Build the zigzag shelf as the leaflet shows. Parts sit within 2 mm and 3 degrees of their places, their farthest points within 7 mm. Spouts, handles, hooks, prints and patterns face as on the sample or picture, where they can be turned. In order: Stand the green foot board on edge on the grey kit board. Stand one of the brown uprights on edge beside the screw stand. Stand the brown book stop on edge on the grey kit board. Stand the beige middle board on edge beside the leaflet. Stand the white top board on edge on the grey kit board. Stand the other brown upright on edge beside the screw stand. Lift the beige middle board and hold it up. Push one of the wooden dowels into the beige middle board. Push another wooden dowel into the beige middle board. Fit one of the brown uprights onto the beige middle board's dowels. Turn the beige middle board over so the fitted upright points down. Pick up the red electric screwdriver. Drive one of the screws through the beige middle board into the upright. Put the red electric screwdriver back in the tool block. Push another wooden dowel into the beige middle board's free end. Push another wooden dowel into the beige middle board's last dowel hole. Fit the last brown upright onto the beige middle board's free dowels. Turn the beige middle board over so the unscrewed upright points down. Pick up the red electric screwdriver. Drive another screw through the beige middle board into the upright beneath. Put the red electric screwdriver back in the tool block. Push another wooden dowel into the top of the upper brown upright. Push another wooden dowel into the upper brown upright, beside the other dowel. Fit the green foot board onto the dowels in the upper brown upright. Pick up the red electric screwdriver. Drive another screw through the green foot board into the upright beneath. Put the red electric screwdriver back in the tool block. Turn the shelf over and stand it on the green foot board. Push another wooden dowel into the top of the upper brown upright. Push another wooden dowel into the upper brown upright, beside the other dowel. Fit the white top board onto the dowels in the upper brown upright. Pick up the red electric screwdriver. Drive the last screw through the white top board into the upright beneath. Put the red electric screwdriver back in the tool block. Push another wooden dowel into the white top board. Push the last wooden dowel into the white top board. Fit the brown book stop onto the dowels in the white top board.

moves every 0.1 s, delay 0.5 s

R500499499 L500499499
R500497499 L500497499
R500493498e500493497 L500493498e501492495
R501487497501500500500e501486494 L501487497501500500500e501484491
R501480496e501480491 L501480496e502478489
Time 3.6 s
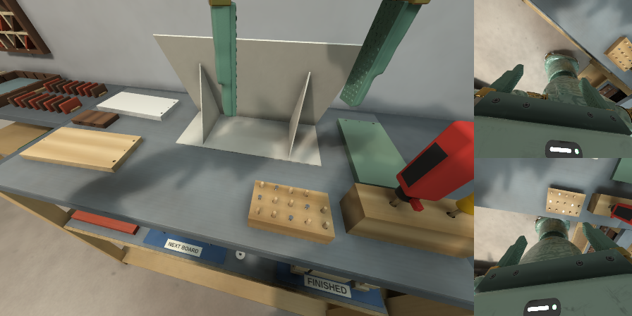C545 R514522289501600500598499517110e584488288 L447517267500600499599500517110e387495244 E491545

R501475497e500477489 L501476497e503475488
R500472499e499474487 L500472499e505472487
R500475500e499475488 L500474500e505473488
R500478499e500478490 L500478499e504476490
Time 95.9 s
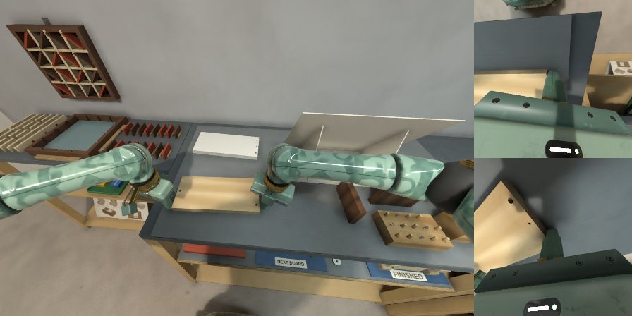C546 R520628319484599501592515464000e596560292 L447628318515599500408515536000e380564275 E505546

R497474513 L504474514
R497475516 L504476516e505489511
R497477518 L505478518e506489511
R497479520 L505480520
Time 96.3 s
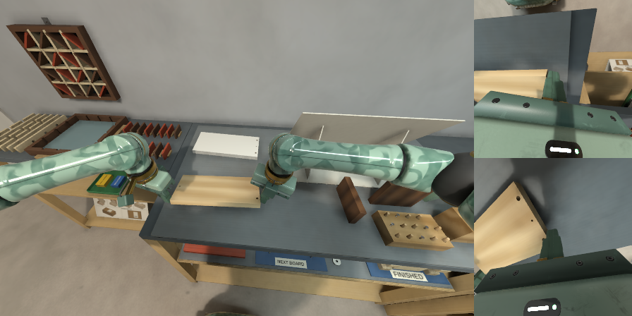C546 R521619322484599501592515464000e596554293 L447620320515599500408515535000e381560277 E505546

R496481522 L504482521500501498500
R496483523 L504485522
R497485524 L505487524
R496487524 L506488524
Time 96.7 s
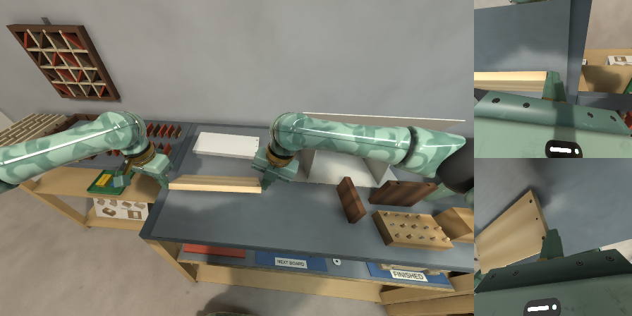C546 R521610328484599501592515464000e594549295 L447610327515599499408515535000e383556282 E505546

R497488524 L507489523
R500489518 L509489520
R504489511500501502500 L512490516500502498500
R510490501501503502500 L518490509501504498500
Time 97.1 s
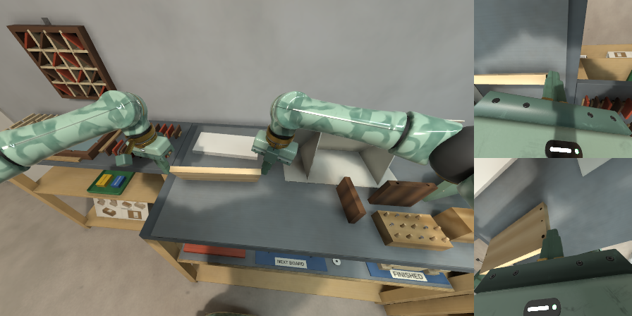C546 R521604340485599500592514464000e590545297 L447604339515599499408515536000e387554287 E505546

R515491492501505502500 L524492504501505498500
R520494484500506502500 L529494499500506499500
R523496480500507502500 L533496497500507499500
R526498479500507502500 L535497497500508498500
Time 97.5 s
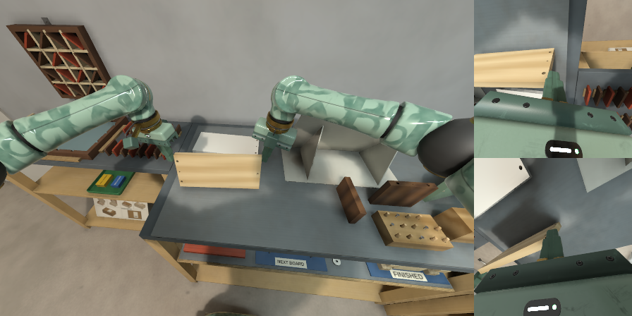C546 R523601346485599500592514463000e587544298 L449601346516599499408515536000e393553292 E505546

R526498478500507502500 L536498497500508498500
R526498478500507502500 L536498496500508498500
R526498478499508501500 L537498496500508498500
R525498478499508501500 L537498496500508498500
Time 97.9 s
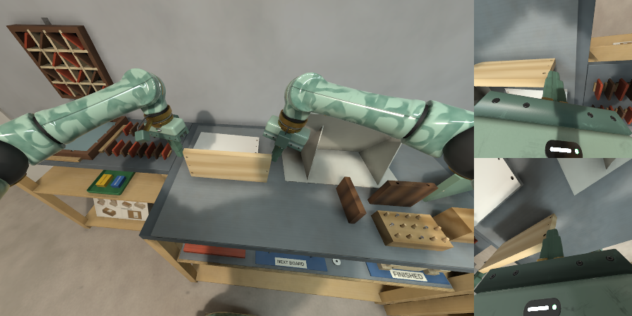C546 R532599342484599502588515456000e597542294 L459600348515599498411514544000e400552297 E505546

R525498479500508502500 L537498496500508498500
R525498479500507502500 L537498495500508498500
R526498478500507501500 L538498495500508499500
R526498479500508501500 L539498495500508499500
